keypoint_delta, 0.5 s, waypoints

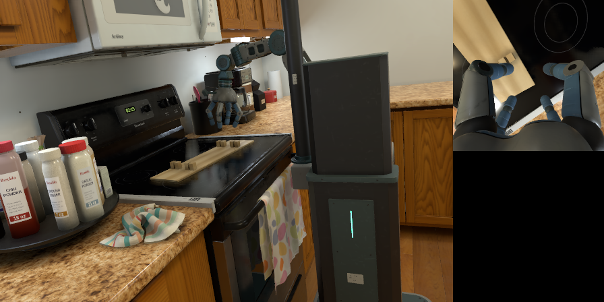R -52 273 1618, -19 98 -1, 30 6 95, 83, tips 0 -51 157, 51 0 157, 0 51 158, -51 0 157. Base. Camera 1297, -3 24 97, 99 14 0

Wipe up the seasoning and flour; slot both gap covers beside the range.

R439510405397461547487499513t500495500i505500500m500506500r494500500 B500500500
